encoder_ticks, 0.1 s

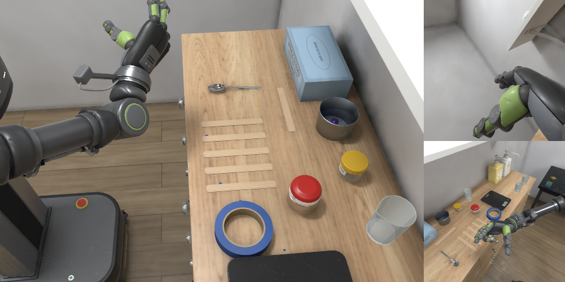R joints 142 56 27 119 68 -54 -69, 418 16 299, -38 92 10, 87 31 39, 83, tips 16 -2 113, 26 100 110, 7 102 114, -12 46 64, -26 44 59. Torso joints 737. Camera 513 -608 698, 5 61 -79, 100 -8 0
3661,2683,2355,3405,2824,1429,1259,83,16,-2,113,26,100,110,7,102,114,-12,46,64,-26,44,59,737

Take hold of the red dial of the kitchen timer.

3696,2705,2319,3402,2805,1457,1284,83,16,-2,113,26,100,110,7,102,114,-12,46,65,-26,44,58,737
